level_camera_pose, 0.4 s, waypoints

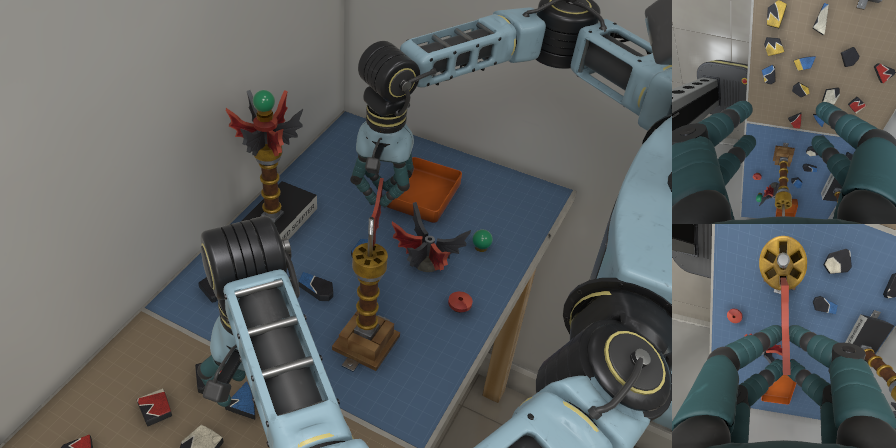R 74 809 939, 0 100 0, -96 0 26, 0, tips 19 -7 131, 19 9 131, -19 7 130, -19 -5 130. L -86 737 505, 0 100 0, -93 0 36, 56, tips 18 36 131, 19 -36 131, -19 -36 131, -19 36 131. Base. Camera 1107, 0 68 73, 100 0 0
R518702485500600500404500526000t500500500i500500500m500500500r500500500 L479684376500600500407500536056t500500500i500500500m500500500r500500500 B500500500

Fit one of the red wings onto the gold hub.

R519709484500600500404500527000t500509495i500485493m500489495r500511494 L479684376501600502407500537056t500501500i500499500m500501500r500499500
